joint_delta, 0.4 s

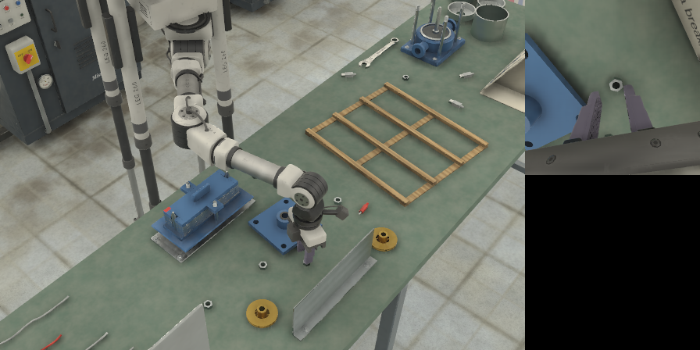R joints 32 92 -91 58 -88 91 -56, 901 -45 38, -1 -2 -100, 99 -14 -1, 30. Torso joints 613. Base. Camera 1686 -618 1280, -61 36 -71, 52 85 -2

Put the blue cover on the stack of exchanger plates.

R487486492480493486493500 B500500500
